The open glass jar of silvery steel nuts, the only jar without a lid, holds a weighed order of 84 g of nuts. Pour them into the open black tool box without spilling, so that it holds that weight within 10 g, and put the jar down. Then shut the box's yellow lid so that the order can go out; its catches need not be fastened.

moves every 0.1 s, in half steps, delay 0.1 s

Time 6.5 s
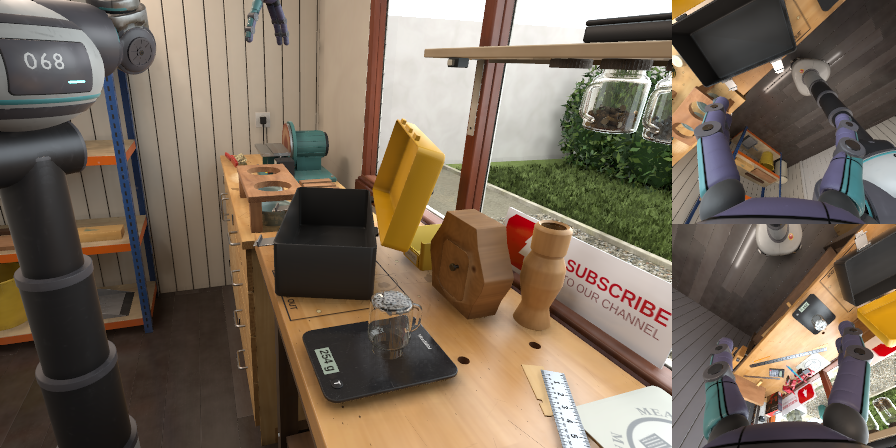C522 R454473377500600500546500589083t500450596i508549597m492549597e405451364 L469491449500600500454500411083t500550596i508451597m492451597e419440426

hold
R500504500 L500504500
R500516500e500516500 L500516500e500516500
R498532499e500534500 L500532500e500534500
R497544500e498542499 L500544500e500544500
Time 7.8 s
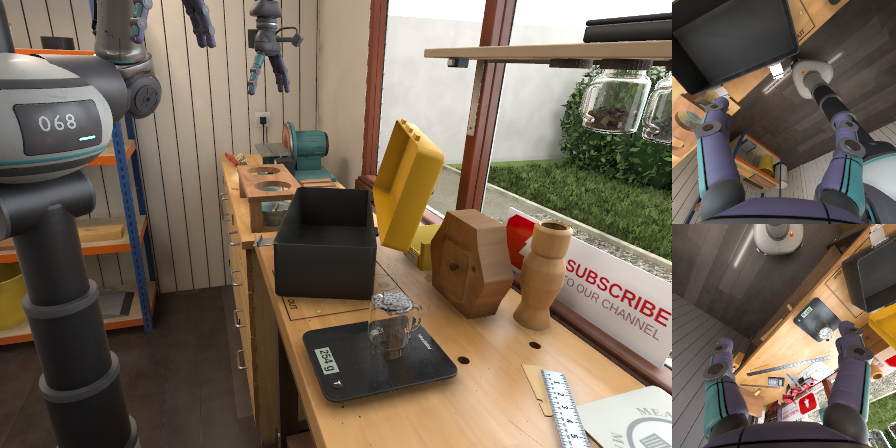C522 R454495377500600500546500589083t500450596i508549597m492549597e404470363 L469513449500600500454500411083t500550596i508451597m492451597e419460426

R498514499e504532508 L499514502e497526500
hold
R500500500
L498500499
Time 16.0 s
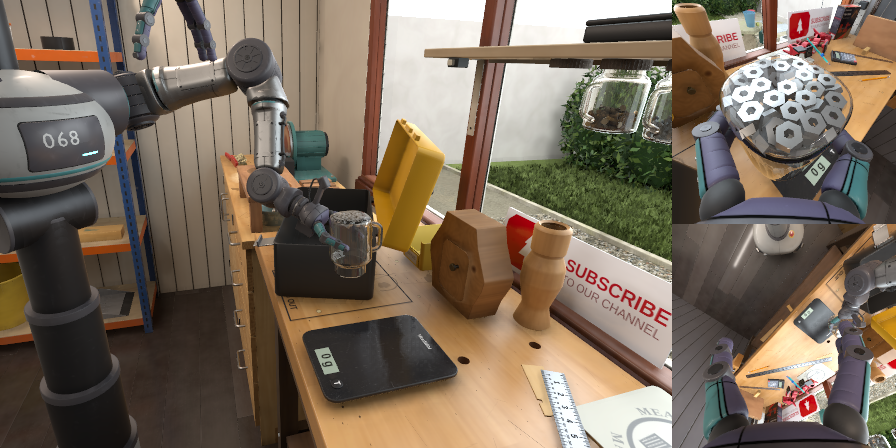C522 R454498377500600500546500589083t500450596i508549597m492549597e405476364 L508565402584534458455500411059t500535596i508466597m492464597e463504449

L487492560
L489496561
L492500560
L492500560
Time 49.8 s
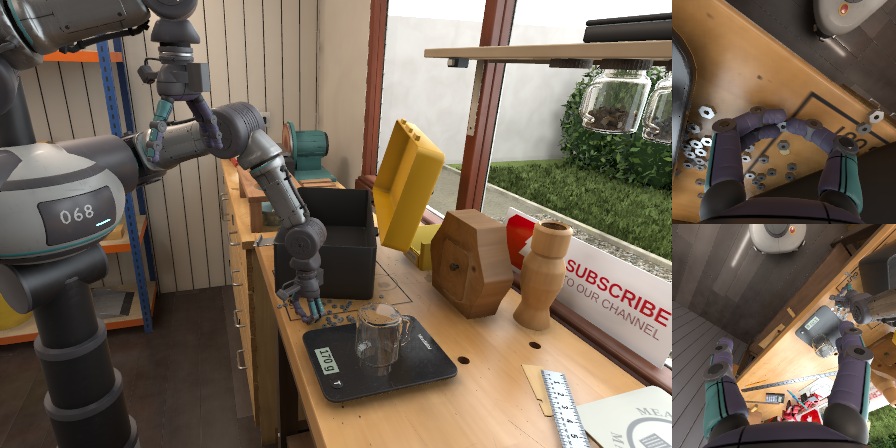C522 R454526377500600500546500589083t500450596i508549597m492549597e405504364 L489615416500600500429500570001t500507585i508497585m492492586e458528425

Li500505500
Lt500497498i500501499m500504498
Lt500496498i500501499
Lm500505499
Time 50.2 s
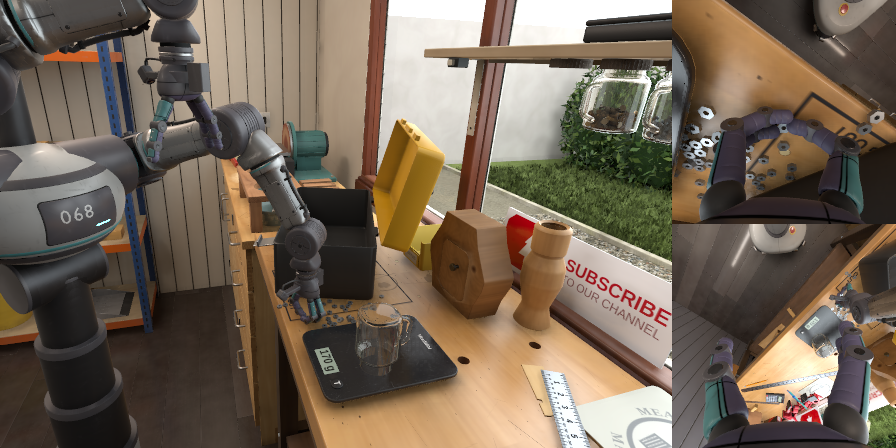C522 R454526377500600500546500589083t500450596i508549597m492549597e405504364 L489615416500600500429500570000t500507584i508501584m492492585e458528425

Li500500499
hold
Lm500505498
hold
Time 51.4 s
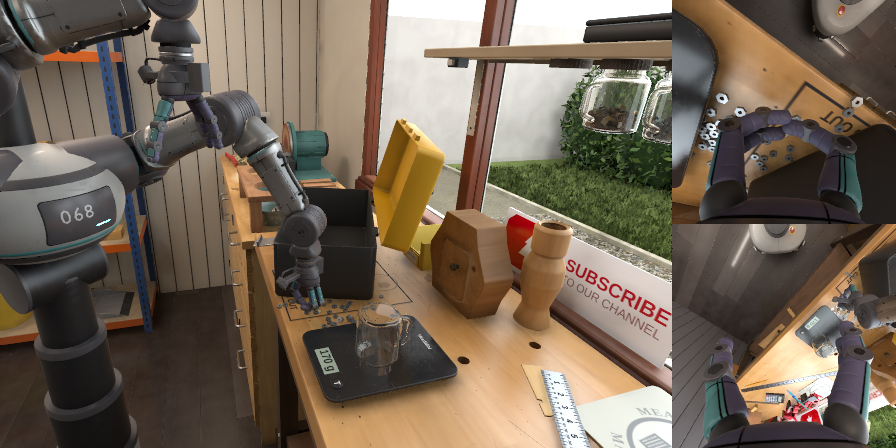C522 R454526377500600500546500589083t500450596i508549597m492549597e405504364 L489609416500600500429500570000t500504583i508499584m492497583e456523425

hold
hold
L499500502500496500500
L499500504500490500500t500500499i500499500m500499500
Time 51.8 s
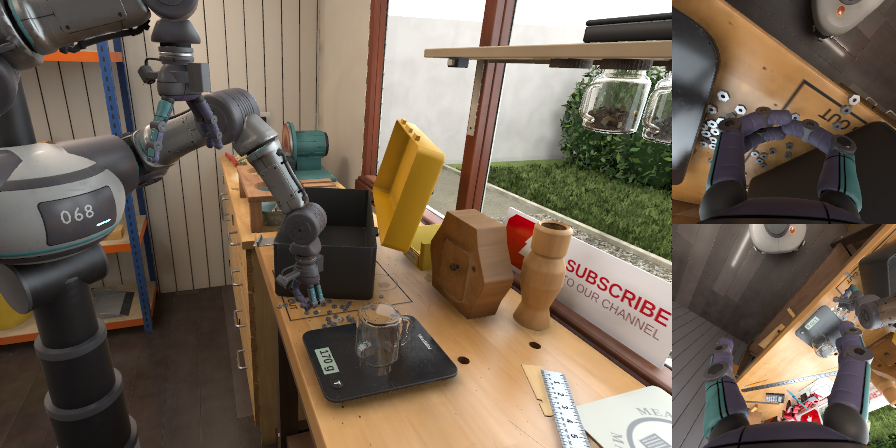C522 R454526377500600500546500589083t500450596i508549597m492549597e405504364 L489608416500600500428500570000t500504583i508500584m492497583e455522426

L500502510500482500500t500505501i500493501m500494501
L501504516500474500500t500509502i500489501m500491501
L499504519500470500500t500508501i500489501m500491501
L500504517500472500500
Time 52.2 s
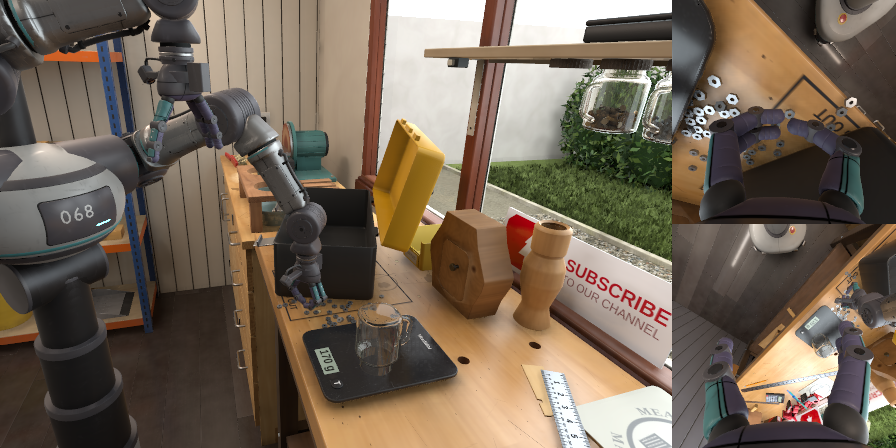C522 R454526377500600500546500589083t500450596i508549597m492549597e405504364 L489609418500600500419500558007t500510584i508493584m492491584e456522426

L501504513500480500500
L499502509500486500500
hold
hold
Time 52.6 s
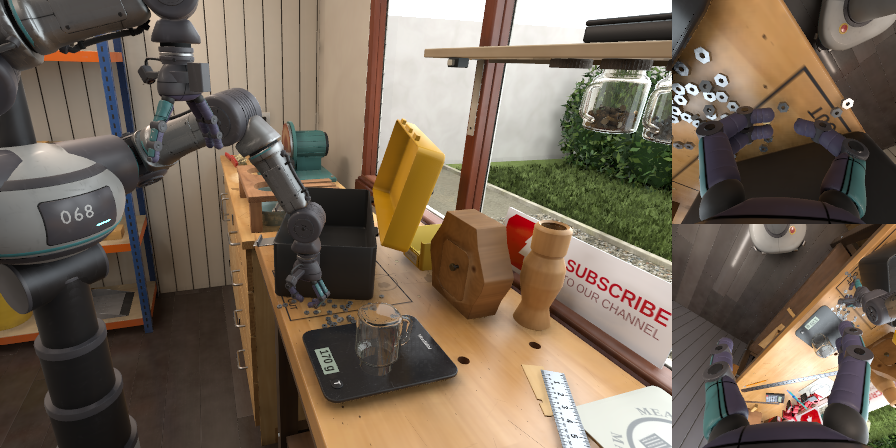C522 R454526377500600500546500589083t500450596i508549597m492549597e405504364 L489610421500600500411500546015t500513584i508487585m492487585e456522427

hold
L500500500500506500500
L500500500500512500500
L500500500500522500500
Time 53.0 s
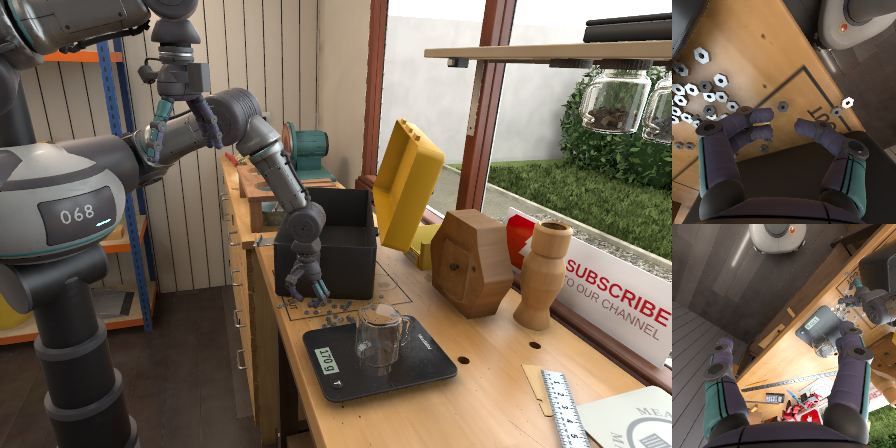C522 R454526377500600500546500589083t500450596i508549597m492549597e405504364 L489610421500600500413500548015t500513584i508487585m492487585e456522427

L500500500500530500500
L500502500500536500500
L500502500500538500500
L498500499500538500500
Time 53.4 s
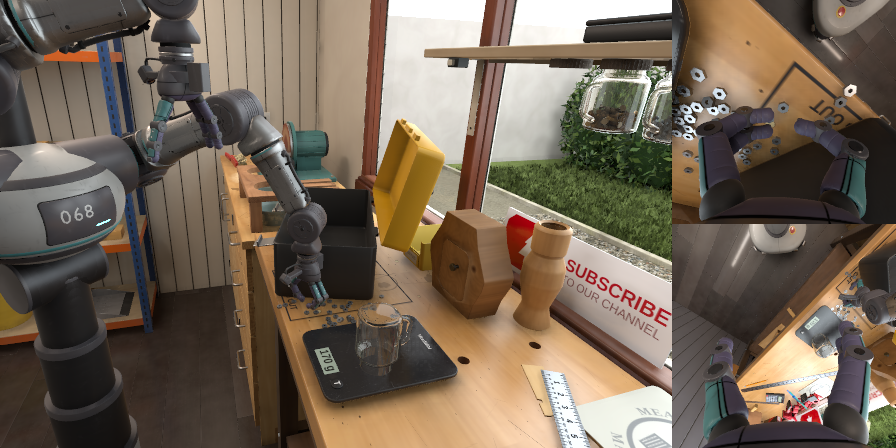C522 R454526377500600500546500589083t500450596i508549597m492549597e405504364 L489610421500600500426500567015t500513584i508487585m492487585e457523428

L498500499500538500500
L500502500500538500500
L499502502500538500500
L499500502500538500500
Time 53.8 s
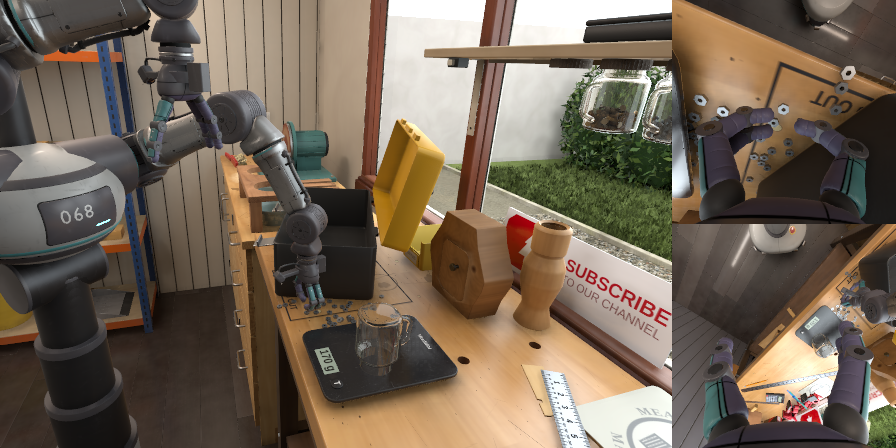C522 R454526377500600500546500589083t500450596i508549597m492549597e405504364 L489611421500600500449500586015t500513584i508487585m492487585e458523430

L498500499500536500500
L498502499500536500500
L500502500500538500500
L500500500500538500500
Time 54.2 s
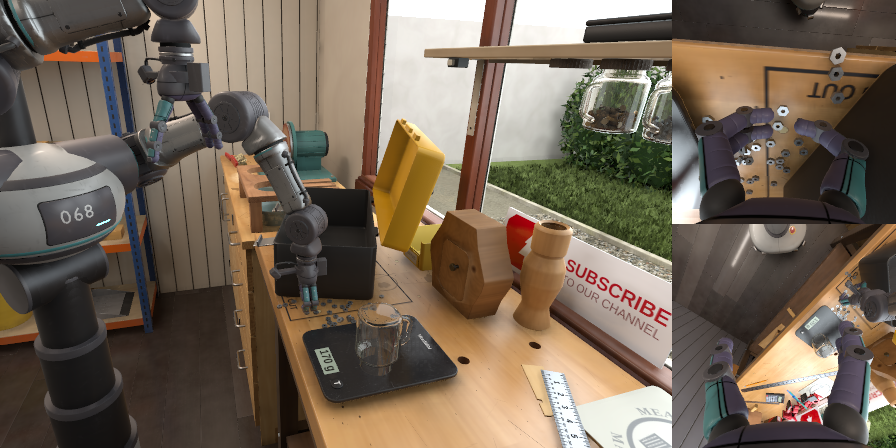C522 R454526377500600500546500589083t500450596i508549597m492549597e405504364 L489611421500600500475500597015t500513584i508487585m492487585e458523432

L500500500500538500500
L500502500500538500500
L498504499500538500500
L498504499500536500500
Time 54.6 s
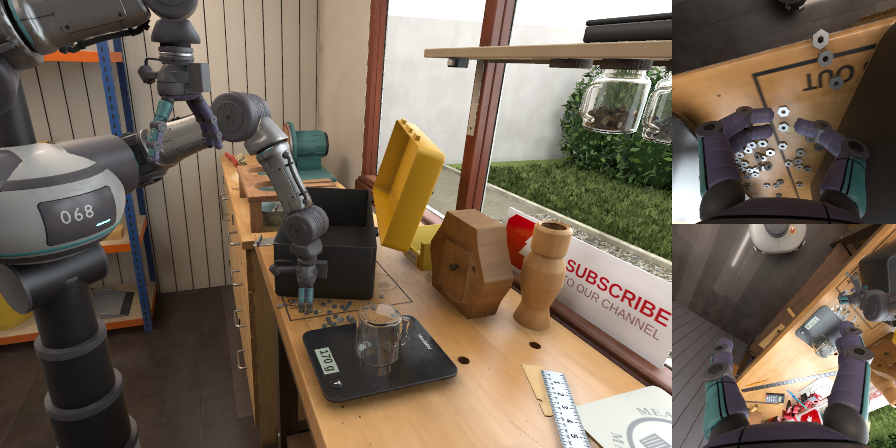C522 R454526377500600500546500589083t500450596i508549597m492549597e405504364 L489611421500600500504500600015t500513584i508487585m492487585e459524435

L500506500500536500500
L500514500500528500500
L499518502500518500500
L500516500
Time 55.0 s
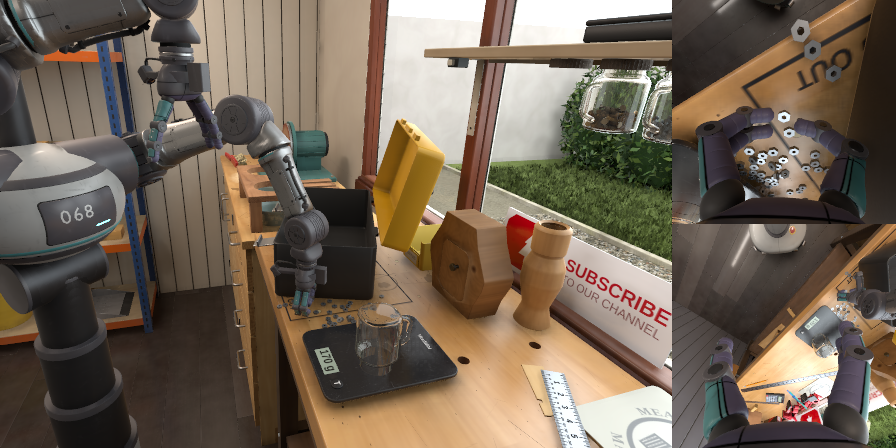C522 R454526377500600500546500589083t500450596i508549597m492549597e405504364 L489614421500600500527500596015t500513584i508487585m492487585e460525436

L500510500500502500500
L498504499
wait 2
Lt500498500i500502500m500501500
Lt500495500i500505500m500505500
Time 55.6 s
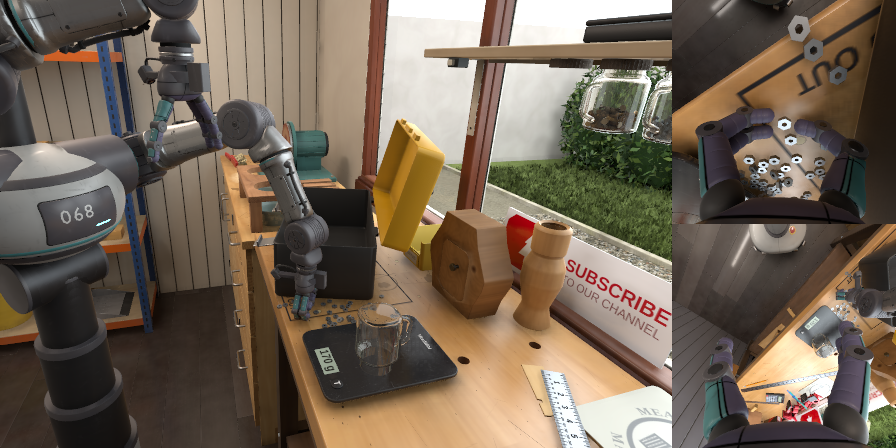C522 R454526377500600500546500589083t500450596i508549597m492549597e405504364 L489616421500600500529500596015t500513584i508488585m492487585e461527436

Lt500495500
Lt500496500i500505500m500505500
Lt500501500i500501500m500501500
Lt500501500
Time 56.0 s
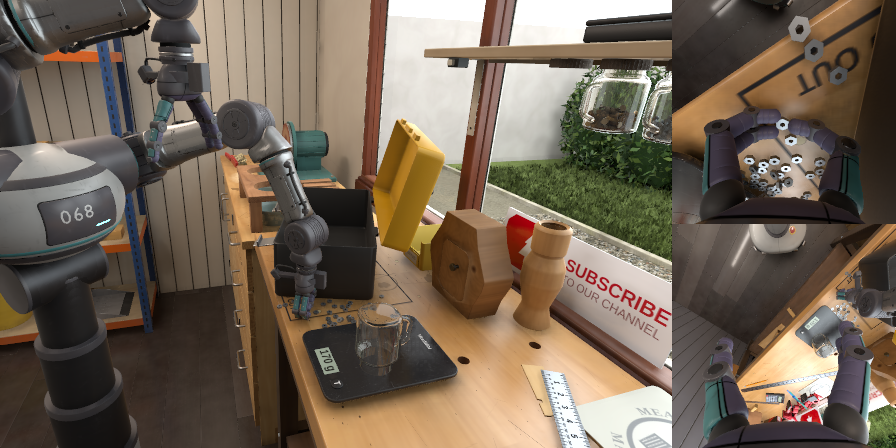C522 R454526377500600500546500589083t500450596i508549597m492549597e405504364 L489616421500600500529500596005t500509584i508493585m492492585e461527436

Li500501500m500501500
Lt500499500
Li500501500
hold
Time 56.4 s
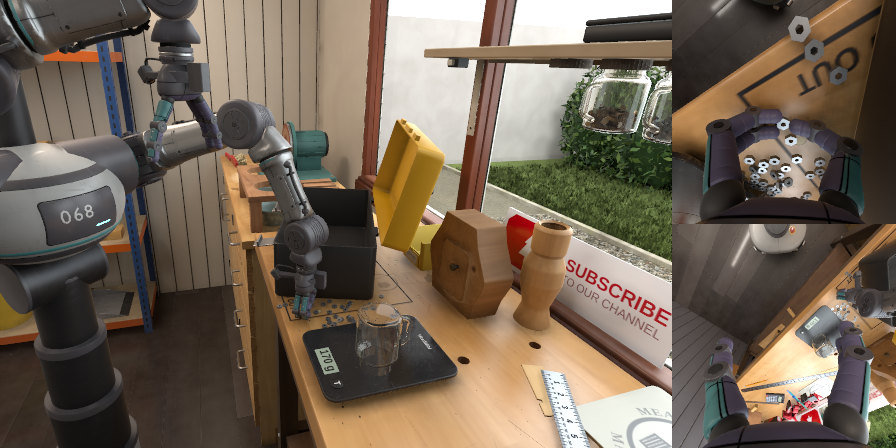C522 R454526377500600500546500589083t500450596i508549597m492549597e405504364 L489616421500600500529500596005t500509584i508493584m492492584e461527436

hold
L500496500t500499500
L500488500
L499484502i500501500m500501500
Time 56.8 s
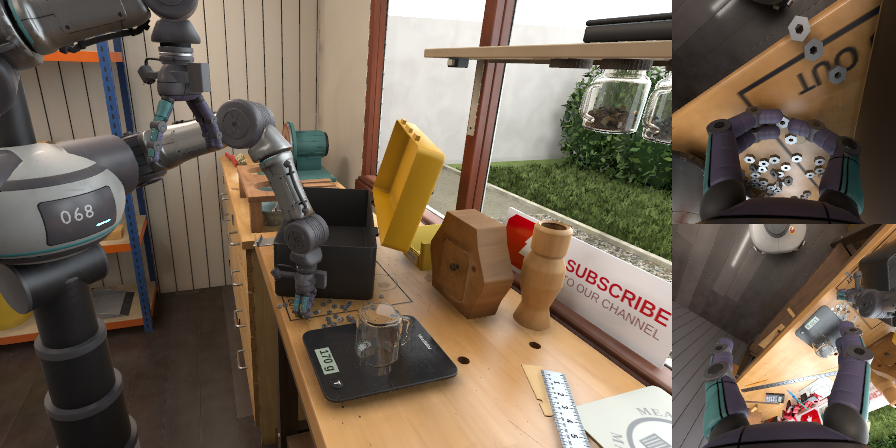C522 R454526377500600500546500589083t500450596i508549597m492549597e405504364 L489615420500600500529500596004t500508584i508493584m492493584e461527436

L499482502
L500476500
L500472500t500499500
L500480500
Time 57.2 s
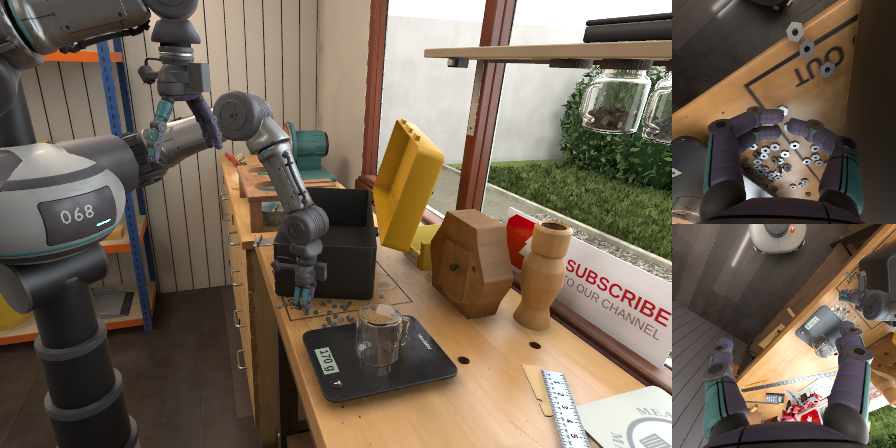C522 R454526377500600500546500589083t500450596i508549597m492549597e405504364 L489611421500600500529500596003t500508584i508494584m492493584e460524437

Li500499500
hold
hold
L498508499500498500500t500504500i500496500m500496500
L498516496500496500500t500505500i500495500m500495500
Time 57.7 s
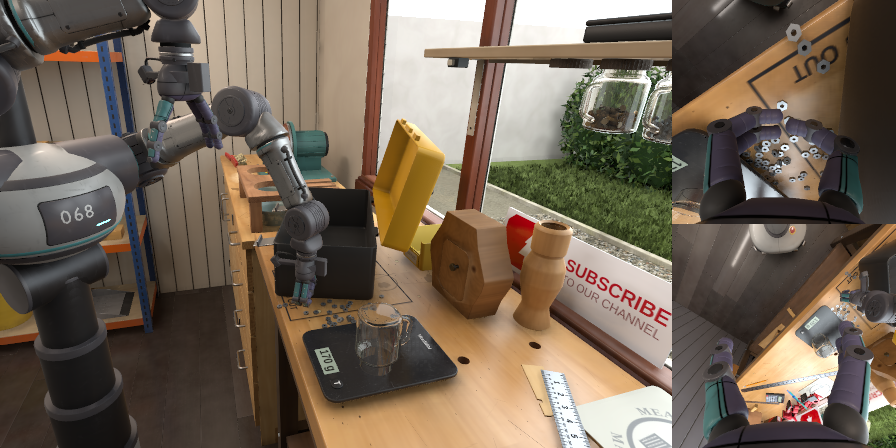C522 R454526377500600500546500589083t500450596i508549597m492549597e405504364 L489609421500600500529500596002t500507584i508494584m492494584e459522437

L498522496
L498522499
L500518500
L500516500
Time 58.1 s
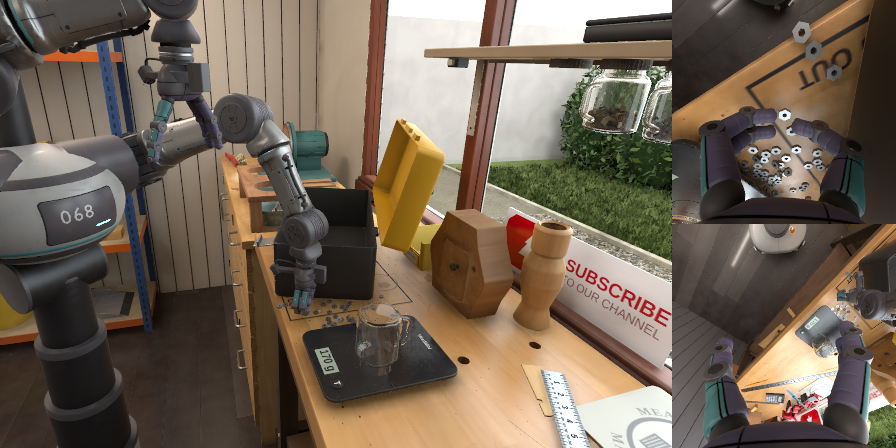C522 R454526377500600500546500589083t500450596i508549597m492549597e405504364 L489613420500600500527500596011t500512584i508489584m492489584e460525436

L500510500
L500506500
hold
hold
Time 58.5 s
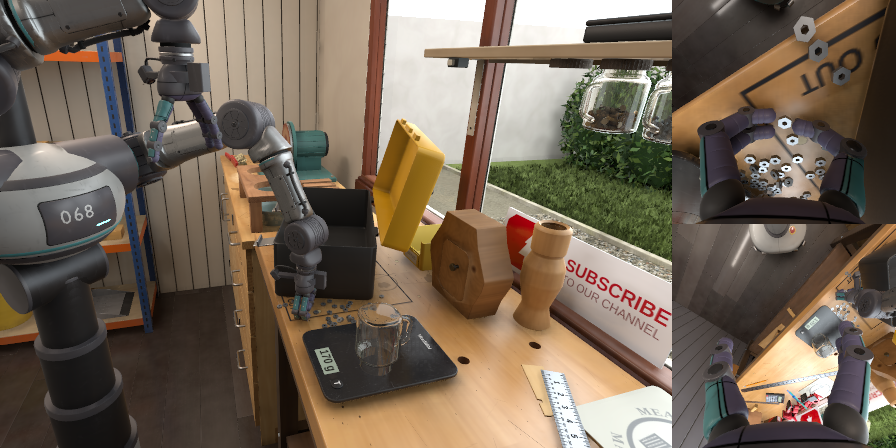C522 R454526377500600500546500589083t500450596i508549597m492549597e405504364 L489615420500600500527500596012t500512584i508489584m492489584e461527436

Lt500499501i500500501m500500501
Lt500495501i500504501m500504501
hold
Lt500496500i500505500m500505500
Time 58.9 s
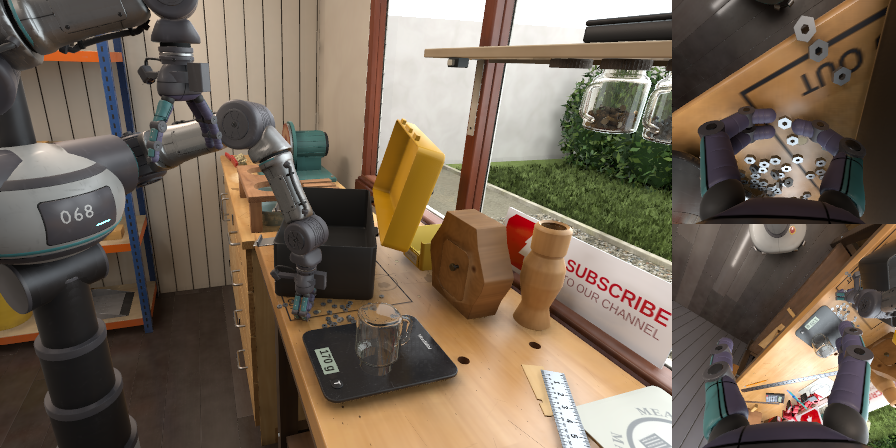C522 R454526377500600500546500589083t500450596i508549597m492549597e405504364 L489615420500600500527500596010t500511584i508489585m492489585e461527436

Lt500496500i500505500m500505500
Li500505500m500505500
Lt500497500i500505500m500505500
Lt500496500i500506500m500506500
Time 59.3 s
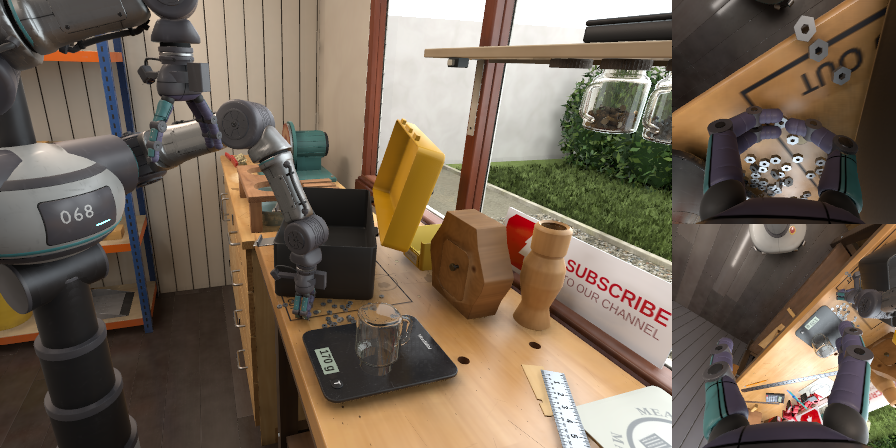C522 R454526377500600500546500589083t500450596i508549597m492549597e405504364 L489615420500600500527500596002t500507584i508494585m492494585e461527436

Lt500500499i500506499m500506499
Li500506499m500506499
Lt500497498i500503498m500503498
hold
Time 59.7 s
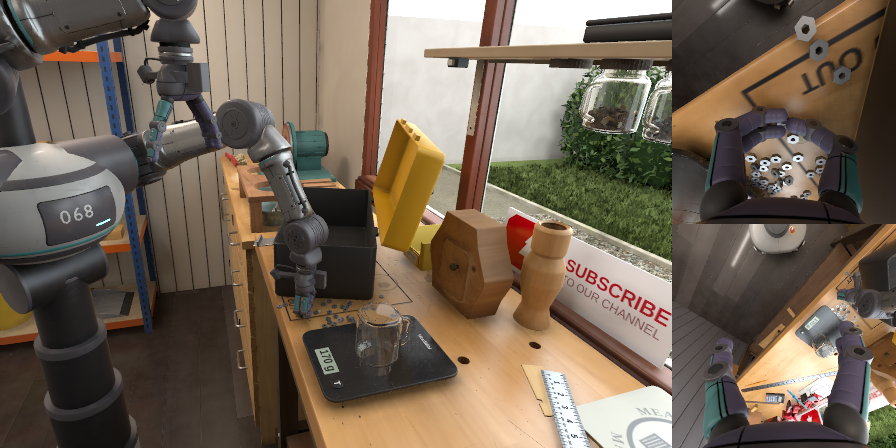C522 R454526377500600500546500589083t500450596i508549597m492549597e405504364 L489615420500600500527500596000t500507585i508497586m492497586e461527436

Lt500495498
hold
hold
hold
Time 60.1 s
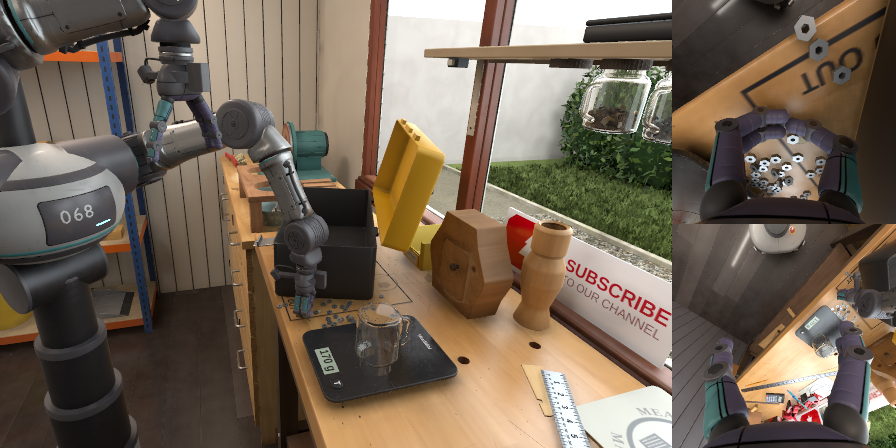C522 R454526377500600500546500589083t500450596i508549597m492549597e405504364 L489615420500600500527500596000t500506585i508498584m492497585e461527436

hold
hold
L500496500
L500490500
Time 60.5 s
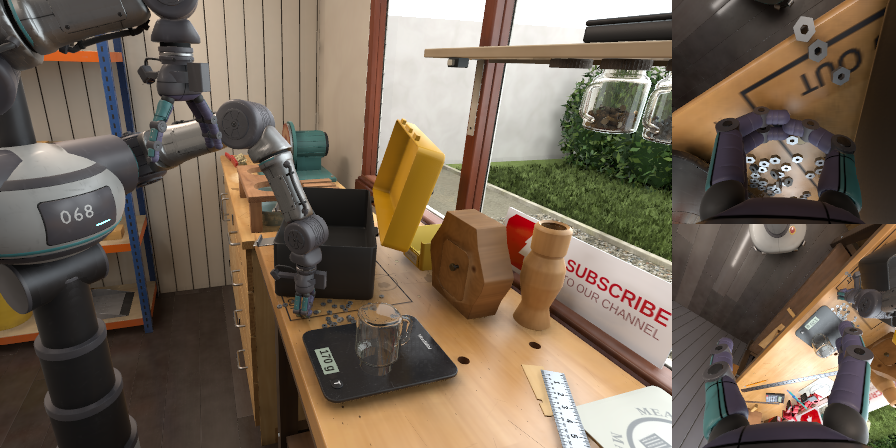C522 R454526377500600500546500589083t500450596i508549597m492549597e405504364 L489615420500600500527500596000t500504584i508499584m492499584e461527436

L499484502
L497482500
L498480499
L500478500
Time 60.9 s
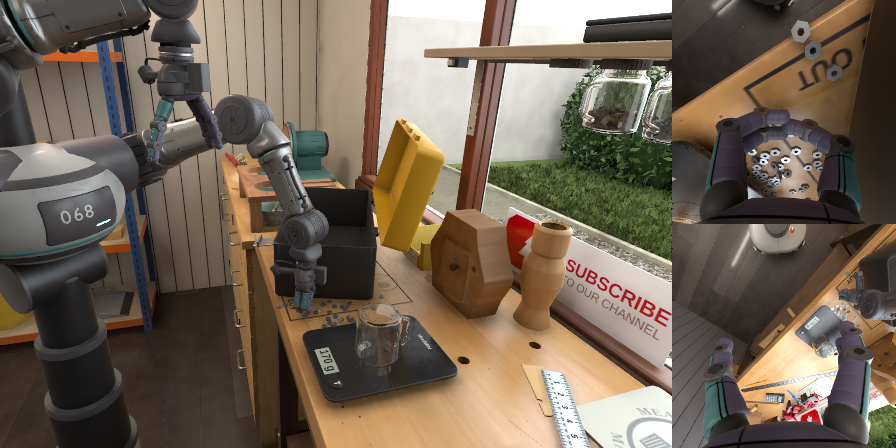C522 R454526377500600500546500589083t500450596i508549597m492549597e405504364 L489613420500600500527500596000t500504583i508499584m492499584e460525436

L500486500
hold
hold
L500498500500494500500
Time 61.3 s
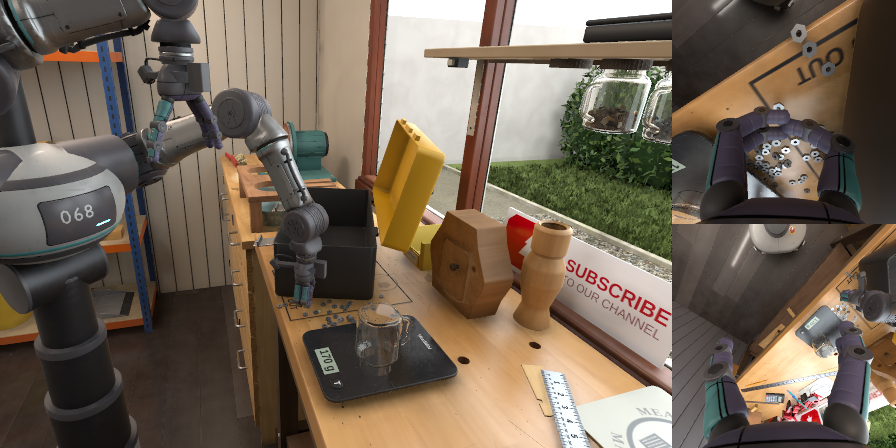C522 R454526377500600500546500589083t500450596i508549597m492549597e405504364 L489610420500600500527500596000t500504583i508499584m492499584e459523437

L501498498500488500500t500501500i500498500m500498500
L501500498500478500500t500506501i500493501m500493501
L501500496500470500500t500508501i500490501m500489501e497500483
L501500496500466500500t500508500
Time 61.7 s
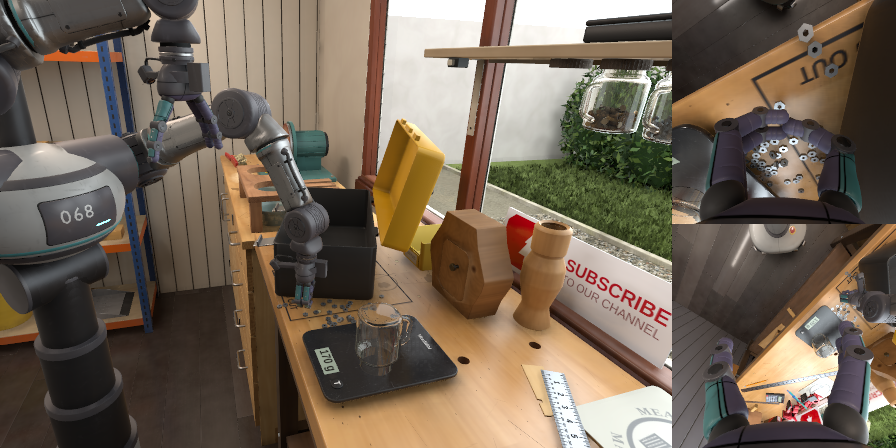C522 R454526377500600500546500589083t500450596i508549597m492549597e405504364 L489610420500600500518500598000t500505584i508497584m492497584e459523436

L502500497500468500500i500494500m500494500
L501500498500474500500t500502500
L501500498500484500500
L501500498500492500500
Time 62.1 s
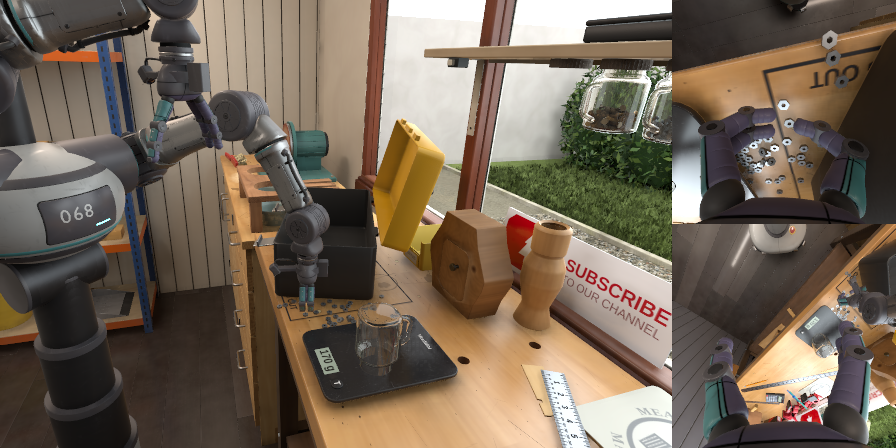C522 R454526377500600500546500589083t500450596i508549597m492549597e405503364 L489610419500600500495500600013t500513584i508488585m492488585e458523433

hold
hold
L499510502498502499500
L500522500
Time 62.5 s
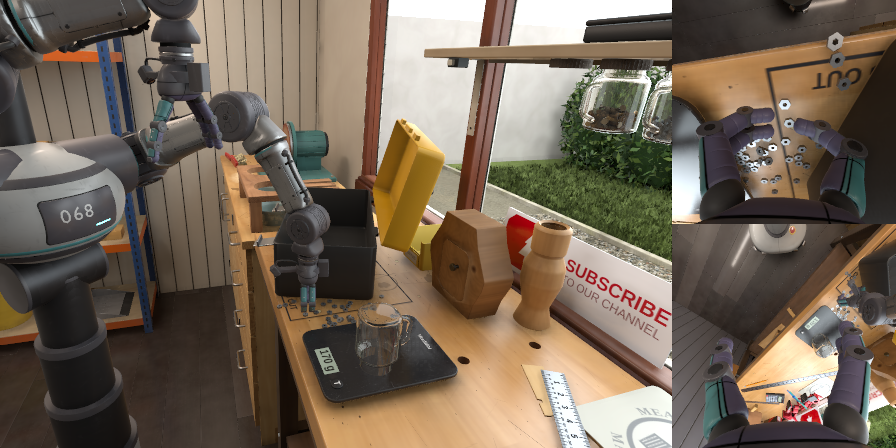C522 R454526377500600500546500589083t500450596i508549597m492549597e405503364 L490610419500600500492500600014t500513584i508488585m492488585e458523433

L500524500500502500500
L500520500
L500514500
L498508499
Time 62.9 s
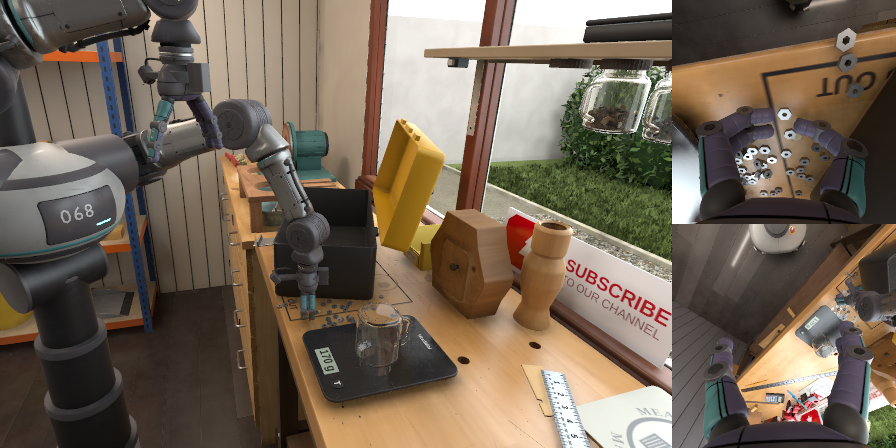C522 R454526377500600500546500589083t500450596i508549597m492549597e405503364 L490615419500600500493500600014t500513584i508488585m492488585e460527432

hold
hold
hold
Lt500496500i500503500m500503500
Lt500495500i500505500m500505500
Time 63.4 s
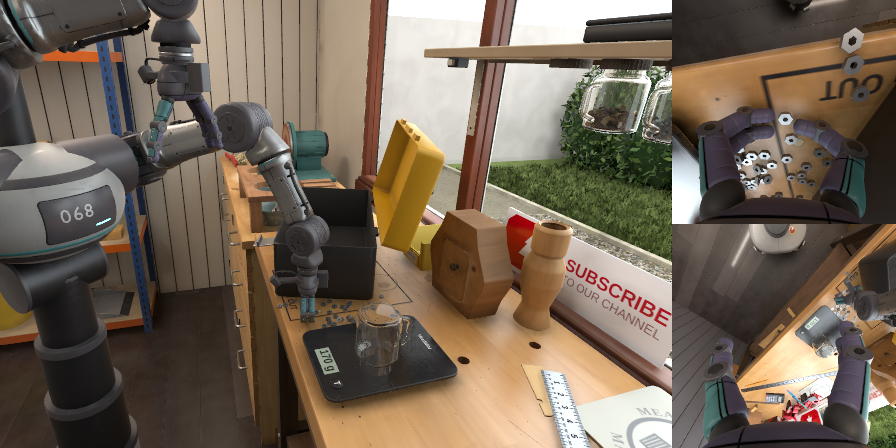C522 R454526377500600500546500589083t500450596i508549597m492549597e405503364 L490615419500600500493500600014t500513584i508488585m492488585e460527432

Lt500495500
Lt500500499i500501500m500501500
Lt500499499i500501499m500501499
hold
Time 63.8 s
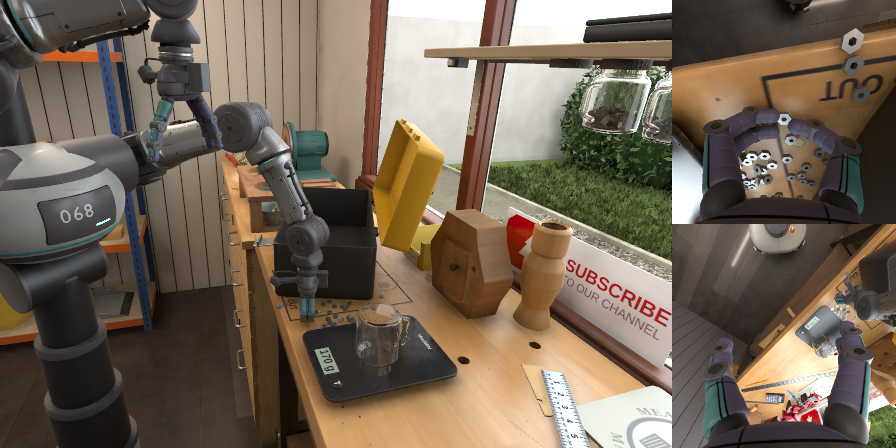C522 R454526377500600500546500589083t500450596i508549597m492549597e405503364 L490616419500600500493500600006t500509584i508491585m492492585e460527432

hold
Li500501500
Lt500500501i500501501m500500501
Li500500501
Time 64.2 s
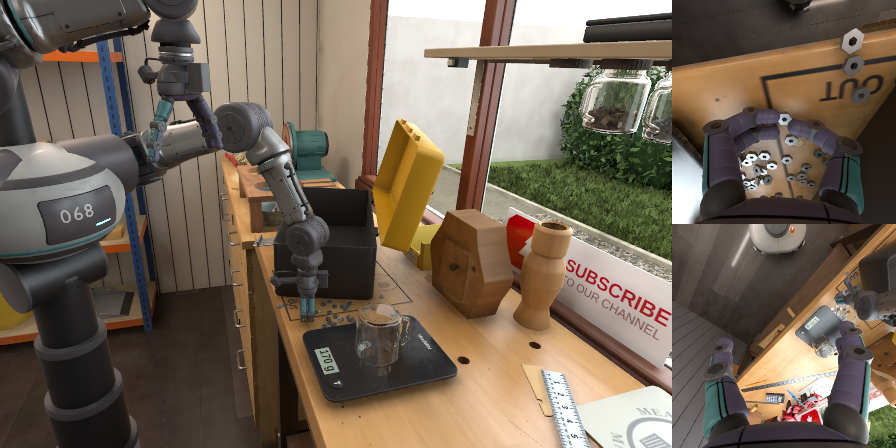C522 R454526377500600500546500589083t500450596i508549597m492549597e405503364 L490616419500600500493500600005t500508583i508492584m492492584e460527432

Lt500499500i500501500m500501500
Lt500498499
hold
hold
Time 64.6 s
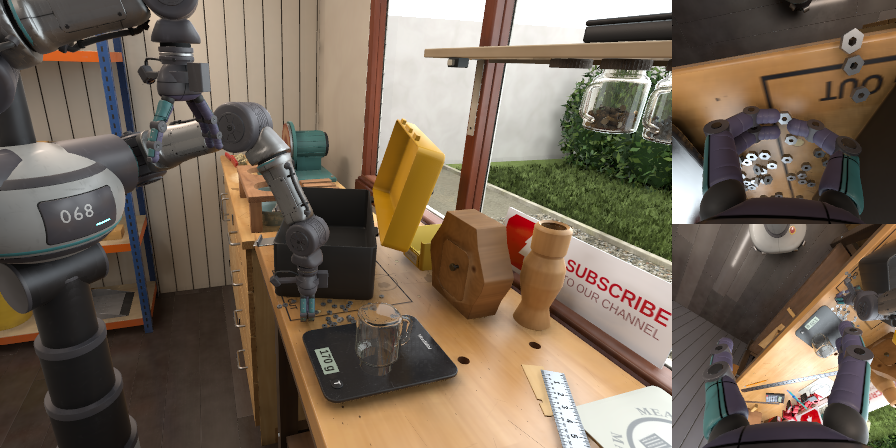C522 R454526377500600500546500589083t500450596i508549597m492549597e405503364 L490616419500600500493500600004t500508583i508492585m492493584e460527432

L500498500
L500494500
L500490500i500502499
L499488502
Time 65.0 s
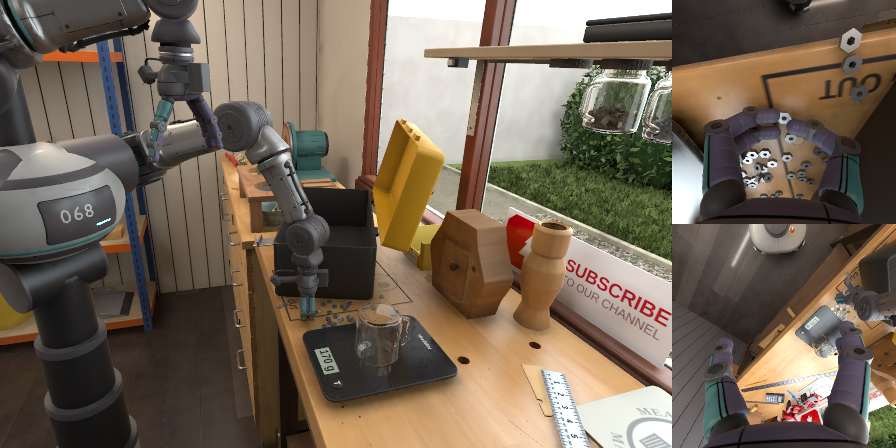C522 R454526377500600500546500589083t500450596i508549597m492549597e405503364 L490615419500600500493500600004t500508583i508491585m492493584e460527432

L499486502t500501501i500501500m500500501
L500482500t500499500i500502499m500501500
L500480500
L500482500t500498499
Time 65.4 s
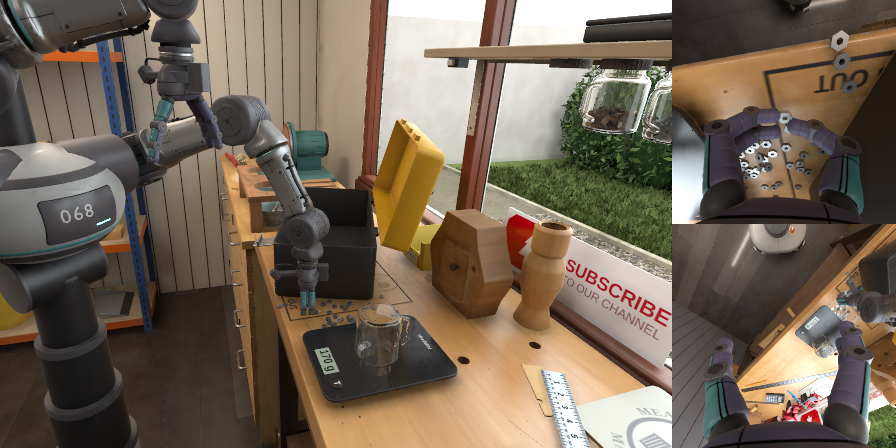C522 R454526377500600500546500589083t500450596i508549597m492549597e405503364 L490611419500600500493500600004t500508584i508492585m492493584e459525433

L500490500
Lt500499500i500502500m500500501
hold
hold
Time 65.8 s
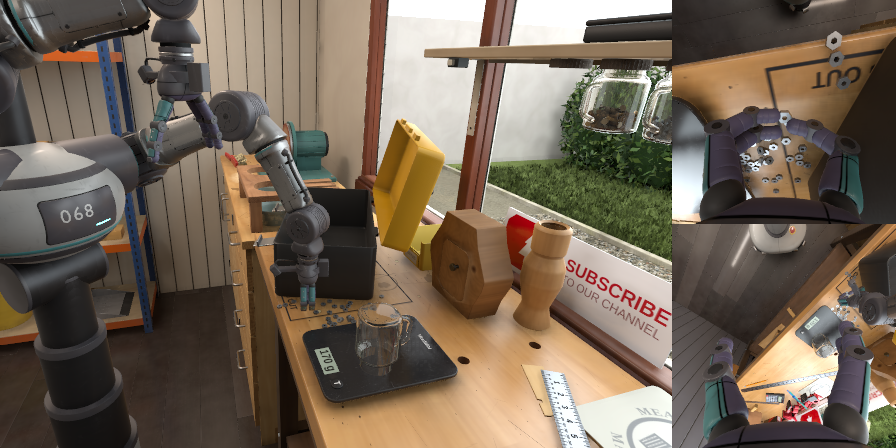C522 R454526377500600500546500589083t500450596i508549597m492549597e405503364 L490610419500600500493500600004t500508584i508492585m492494584e459523433

Li500503500
Li500503499
hold
hold
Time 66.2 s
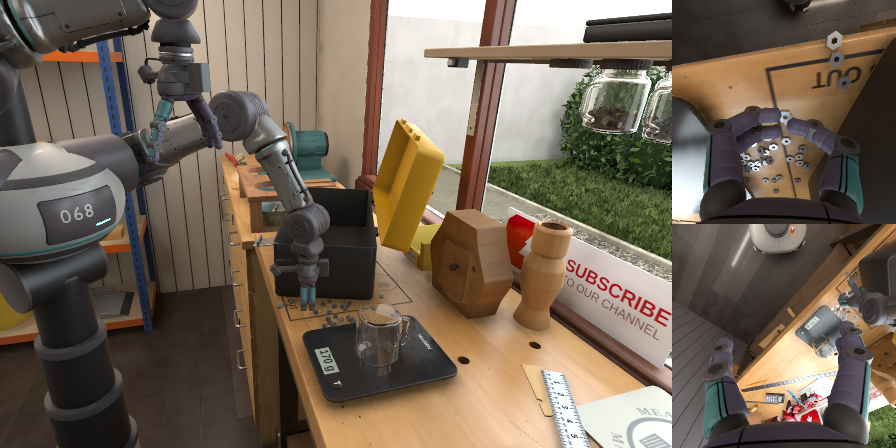C522 R454526377500600500546500589083t500450596i508549597m492549597e405503364 L490610419500600500493500600004t500508584i508492586m492494585e459523433

hold
Li500503498
hold
hold
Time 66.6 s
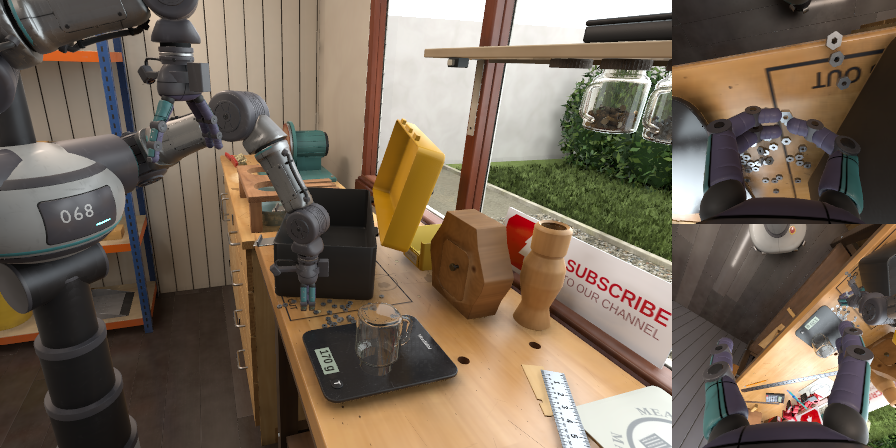C522 R454526377500600500546500589083t500450596i508549597m492549597e405503364 L490610419500600500493500600003t500508584i508493585m492494585e459523433

Lt500498499i500503498
hold
hold
hold
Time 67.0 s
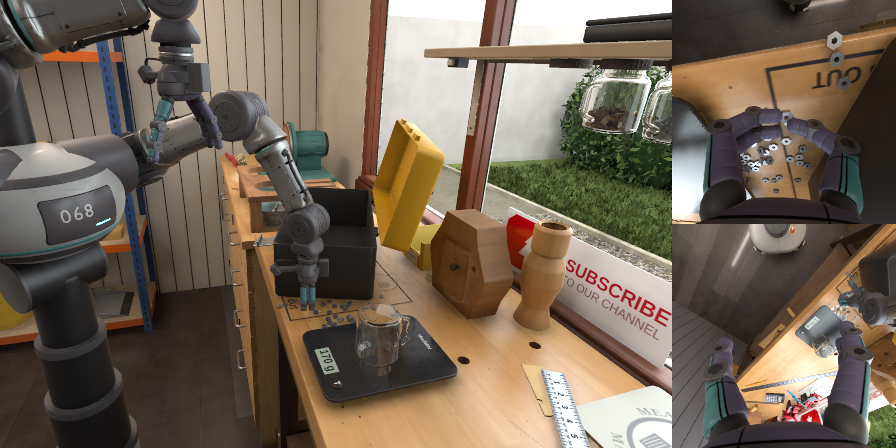C522 R454526377500600500546500589083t500450596i508549597m492549597e405503364 L490610419500600500493500600003t500508585i508493585m492494585e459523433

hold
Li500503499
Lt500497498
hold
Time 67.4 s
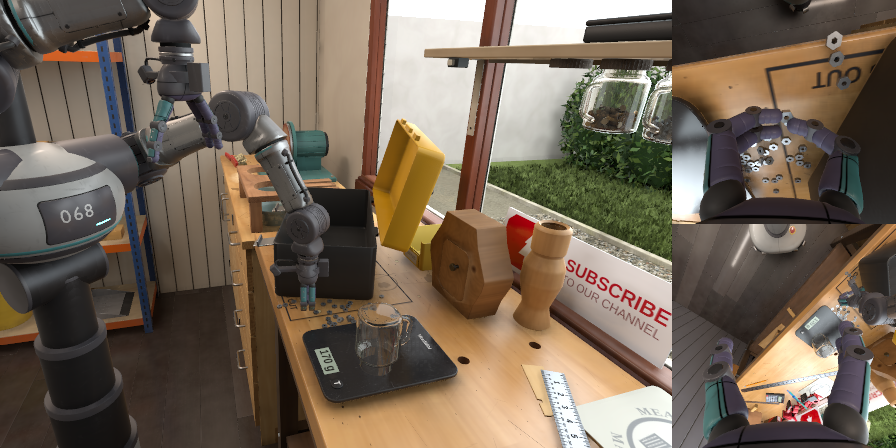C522 R454526377500600500546500589083t500450596i508549597m492549597e405503364 L490610419500600500493500600003t500508585i508493585m492494585e459523433

hold
Li500504498
hold
hold
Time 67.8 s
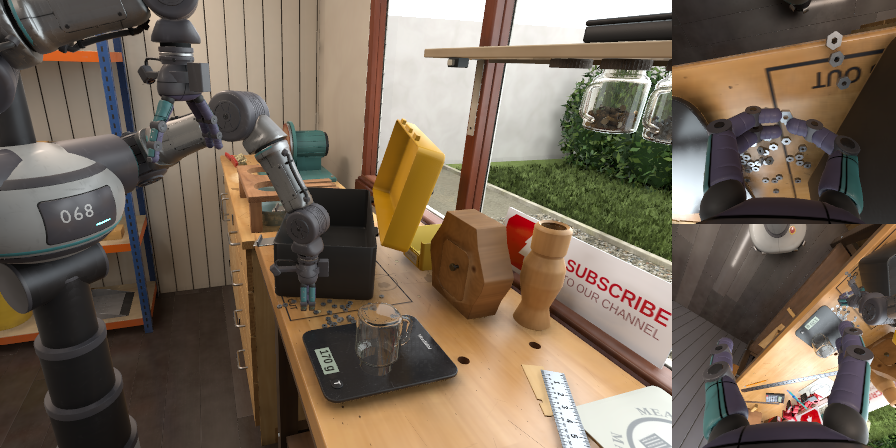C522 R454526377500600500546500589083t500450596i508549597m492549597e405503364 L490610419500600500493500600003t500508584i508493585m492494585e459523433

hold
hold
Lt500497498
Li500504497
hold
